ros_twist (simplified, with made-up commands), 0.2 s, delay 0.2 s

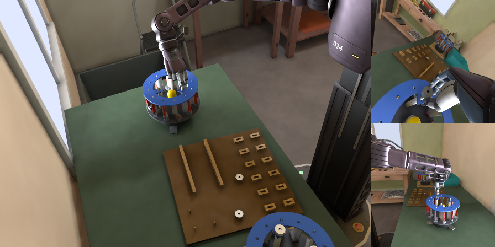R 480 -351 1057, 0 0 -100, 18 98 0, 14, tips 13 25 104, 20 55 106, 5 48 104, -9 36 47, -19 35 43. Base. Camera 890 504 1853, -29 -62 -73, -86 51 -9

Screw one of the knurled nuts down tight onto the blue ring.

twist: {linear: {x: 0.000, y: 0.000, z: 0.000}, angular: {x: 0.00, y: 0.00, z: 0.00}}
gripper: {position: 0.001}
thumb: {thumb_x: 0.001, thumb_y: -0.012, thumb_z: 0.005}
index: {index_x: 0.000, index_y: 0.010, index_z: 0.005}
middle: {middle_x: -0.001, middle_y: -0.013, middle_z: -0.007}
ring: {ring_x: 0.000, ring_y: 0.000, ring_z: 0.000}
little: {little_x: 0.000, little_y: 0.000, little_z: 0.000}
cmd_vel: {linear: {x: 0.000, y: 0.000}, angular: {z: 0.00}}
